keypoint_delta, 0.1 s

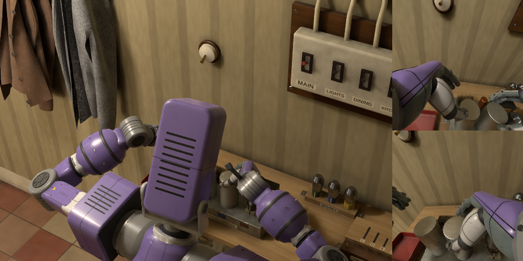R 48 1377 1435, -57 71 43, 60 0 80, 62, tips 15 9 124, 21 85 125, 4 88 125, -12 87 122. L -63 1316 1496, 65 74 -16, -24 0 -97, 54, tips 15 -13 124, 21 -81 126, 4 -82 125, -12 -82 122. Base. Camera 2335, -3 64 77, 100 4 0

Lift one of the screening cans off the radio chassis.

R500512499503500505496500495t500499500i500492500m500491500r500493500 L500500500t500500500i500500500m500500500r500500500 B500500500
